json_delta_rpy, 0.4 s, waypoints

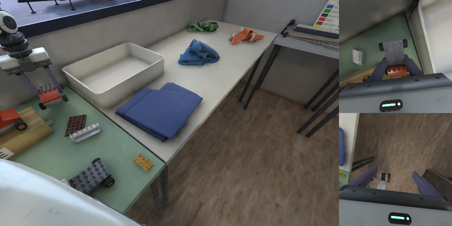R 510 -290 308, 0 0 -100, -4 -100 0, 128. L 389 677 73, 0 1 -100, 86 -50 0, 62. Base. Head 24 46. Camera 143 32 463, 63 28 -73, 40 -92 0

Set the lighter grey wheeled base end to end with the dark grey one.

{"right": {"position": {"x": -0.1, "y": -0.2, "z": 0.0}}, "left": {"position": {"x": -15.2, "y": -106.4, "z": 43.8}, "rotation": {"roll": -0.6, "pitch": -0.1, "yaw": -28.7}, "grip": 0.40}, "base": {"forward": 0.2, "left": 0.0, "turn_left": 0.0}}
